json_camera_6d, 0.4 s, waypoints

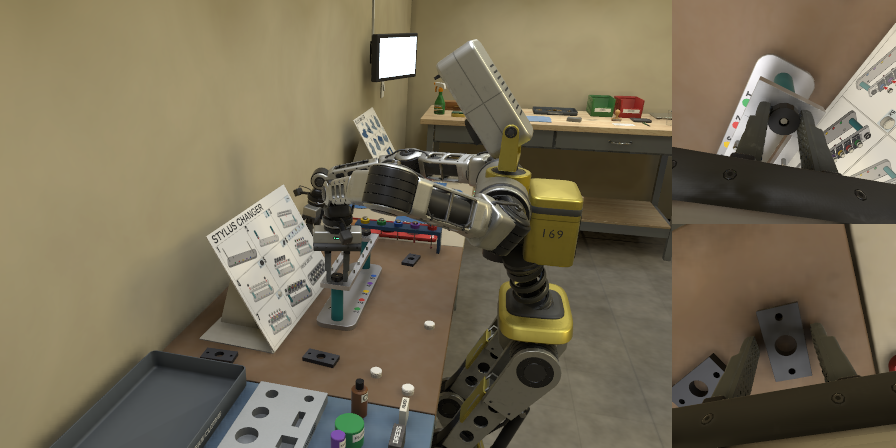R -82 41 1871, -16 90 41, 38 -32 87, 52. L 3 124 1320, -1 94 35, -100 -1 1, 28. Base. Camera 707, 0 -94 -35
{"right": {"position": [-0.082, 0.041, 1.871], "rotation": [-0.909, -0.296, 0.294, 0.384, -0.321, 0.865], "gripper": 0.052}, "left": {"position": [0.003, 0.124, 1.320], "rotation": [-0.015, 0.349, -0.937, -1.000, -0.011, 0.012], "gripper": 0.028}, "base": [0.000, 0.000, 0.000]}

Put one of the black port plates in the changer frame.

{"right": {"position": [-0.082, 0.041, 1.871], "rotation": [-0.912, -0.294, 0.286, 0.377, -0.322, 0.868], "gripper": 0.015}, "left": {"position": [0.003, 0.124, 1.320], "rotation": [-0.016, 0.349, -0.937, -1.000, -0.011, 0.013], "gripper": 0.000}, "base": [0.000, 0.000, 0.000]}
